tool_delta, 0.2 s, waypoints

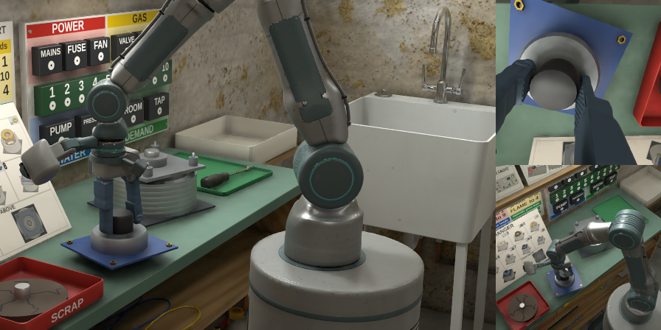R -250 553 1491, -1 100 0, -69 -1 -73, 54. Base. Camera 632, 1 27 96, 100 -4 0

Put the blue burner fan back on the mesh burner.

R526467482501500500490 B500500500
